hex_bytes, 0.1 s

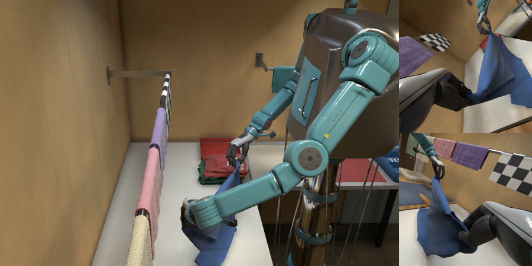R 154 776 1263, -14 90 -42, -89 -30 -35, 0, tips 15 40 123, 20 55 125, 5 54 123. L -32 740 858, -22 95 20, 23 25 -94, 0, tips 13 -42 124, 26 -47 125, 4 -53 126. Base. Camera 986, 0 45 89, 100 0 0

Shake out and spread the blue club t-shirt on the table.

7FB803804800800800FFC8008008008008008008008008007FA7F580F7FF7FE810FFF800800800800800800800800800800800800
